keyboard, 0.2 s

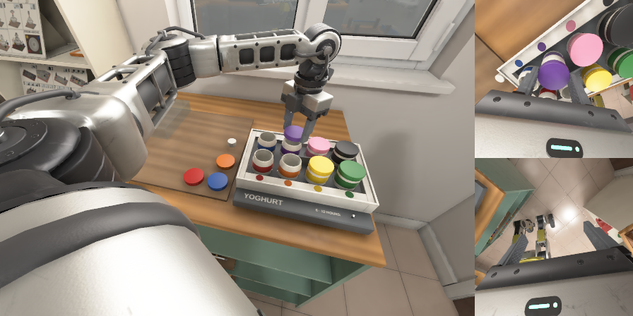R 395 160 -100, 0 100 0, 70 0 -72, 110. L 159 312 411, 0 100 0, 51 0 -86, 57. Base. Head 46 45. Camera 445, 0 71 70, 100 0 0

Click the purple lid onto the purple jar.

L> f7 x11
